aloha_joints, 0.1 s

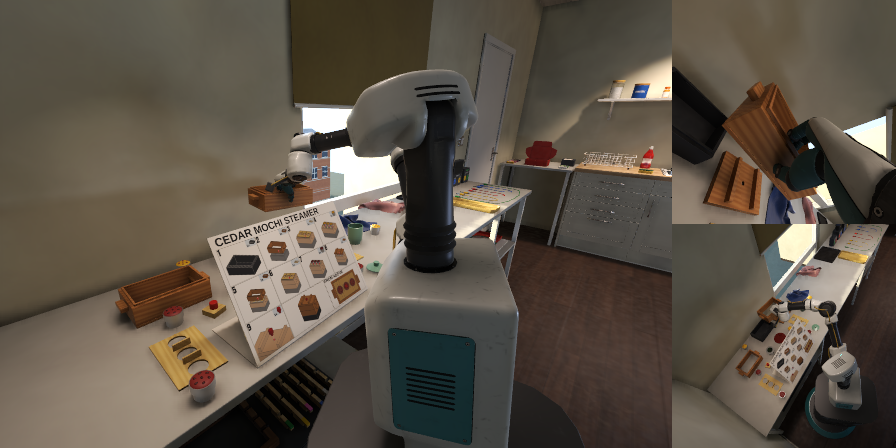R joints -9 137 85 -105 45 -127, 544 -556 1117, 9 -52 -85, 84 -42 34, 8, tips 15 36 124, 24 58 125, 5 59 126, -10 43 56, -22 41 51. Torso joints 248. Base. Camera 34 386 1399, 31 -89 -34, -94 -33 1
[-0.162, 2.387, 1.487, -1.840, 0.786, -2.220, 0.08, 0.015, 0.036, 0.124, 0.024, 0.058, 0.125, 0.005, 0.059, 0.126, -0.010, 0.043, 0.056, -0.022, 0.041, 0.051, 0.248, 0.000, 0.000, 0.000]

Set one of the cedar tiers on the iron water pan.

[-0.148, 2.378, 1.499, -1.854, 0.792, -2.214, 0.00, 0.016, 0.057, 0.116, 0.022, 0.048, 0.121, 0.005, 0.045, 0.119, -0.010, 0.044, 0.055, -0.021, 0.041, 0.051, 0.248, 0.028, 0.005, 0.072]
